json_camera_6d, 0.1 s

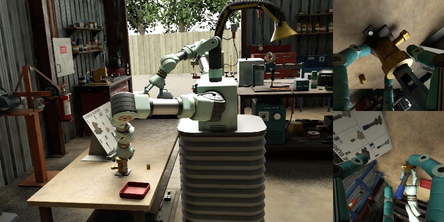R -108 -68 1793, -50 86 10, 51 39 -77, 81, tips 0 -49 147, 42 24 147, -42 24 147. L -219 257 1561, -13 69 71, -96 -26 8, 73, tips 0 45 147, 38 -22 146, -39 -22 146. Base. Camera 653, -5 -97 -22
{"right": {"position": [-0.108, -0.068, 1.793], "rotation": [0.701, 0.328, 0.633, 0.512, 0.386, -0.767], "gripper": 0.081, "thumb": [0.000, -0.049, 0.147], "index": [0.042, 0.024, 0.147], "middle": [-0.042, 0.024, 0.147]}, "left": {"position": [-0.219, 0.257, 1.561], "rotation": [-0.236, 0.678, -0.696, -0.964, -0.256, 0.077], "gripper": 0.073, "thumb": [0.000, 0.045, 0.147], "index": [0.038, -0.022, 0.146], "middle": [-0.039, -0.022, 0.146]}, "base": [0.000, 0.000, 0.000]}

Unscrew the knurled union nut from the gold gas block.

{"right": {"position": [-0.108, -0.068, 1.793], "rotation": [0.701, 0.327, 0.634, 0.513, 0.387, -0.766], "gripper": 0.082, "thumb": [0.000, -0.049, 0.147], "index": [0.041, 0.025, 0.147], "middle": [-0.041, 0.025, 0.147]}, "left": {"position": [-0.224, 0.256, 1.560], "rotation": [-0.348, 0.674, -0.652, -0.936, -0.285, 0.206], "gripper": 0.072, "thumb": [0.000, 0.045, 0.146], "index": [0.038, -0.022, 0.146], "middle": [-0.039, -0.022, 0.146]}, "base": [0.000, 0.000, 0.000]}
